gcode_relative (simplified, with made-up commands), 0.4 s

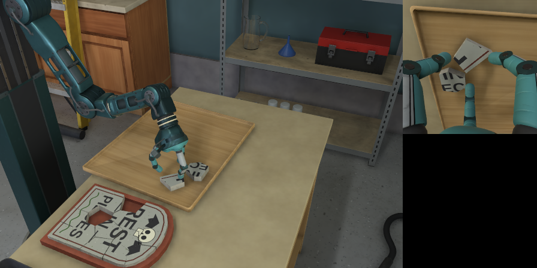R 554 -17 80, -1 0 -100, -87 49 1, 68, tips 0 -42 152, 36 21 152, -37 21 152. Base. Camera 1062 -829 899, -36 72 -59, 90 44 -2

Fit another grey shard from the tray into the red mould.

G91 G1 X-0.7 Y-0.6 Z-15.0 A0.1 B-0.3 C13.6 S68.1
